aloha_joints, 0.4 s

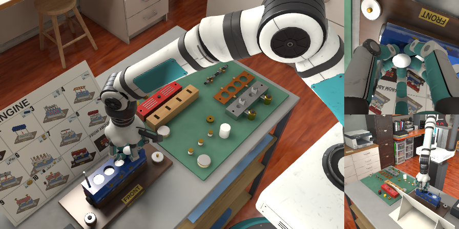R joints -36 37 96 0 47 -26, 524 332 122, 0 0 -100, 48 88 0, 25, tips 0 -20 146, 19 -6 147, 13 17 146, -12 17 147, -19 -6 146. Torso joints 757. Base. Camera 43 588 951, 47 -41 -78, -65 -76 1
[-0.620, 0.649, 1.672, -0.001, 0.813, -0.452, 0.16, 0.000, -0.020, 0.146, 0.019, -0.006, 0.147, 0.013, 0.017, 0.146, -0.012, 0.017, 0.147, -0.019, -0.006, 0.146, 0.757, 0.000, 0.000, 0.000]

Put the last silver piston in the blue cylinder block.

[-0.620, 0.648, 1.673, -0.001, 0.813, -0.452, 0.15, 0.000, -0.021, 0.146, 0.019, -0.006, 0.147, 0.013, 0.017, 0.146, -0.012, 0.017, 0.147, -0.019, -0.006, 0.146, 0.757, 0.000, 0.000, 0.000]
